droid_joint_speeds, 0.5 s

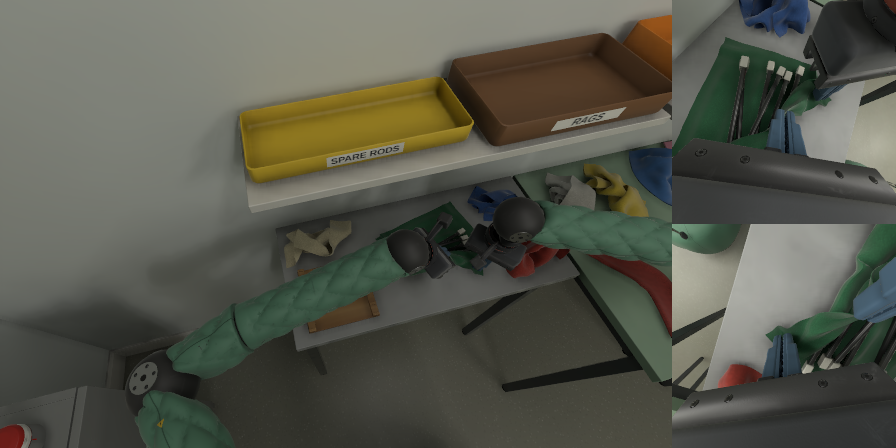R joints 83 51 -83 119 87 -93 -64, 665 -189 14, -1 1 -100, 74 67 0, 2. L joints 76 34 -78 115 75 -55 8, 703 -103 43, 21 -66 -72, -95 -30 0, 2. Torso joints 452. Base. Camera 417 211 748, 52 -9 -85, -21 -98 -3

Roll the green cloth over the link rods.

[-0.01, 0.04, 0.08, -0.05, 0.12, 0.03, 0.47, 1.00, 0.02, -0.01, 0.00, -0.01, 0.02, -0.04, 0.00, 1.00, 0.000, 0.000, 0.000, 0.000]
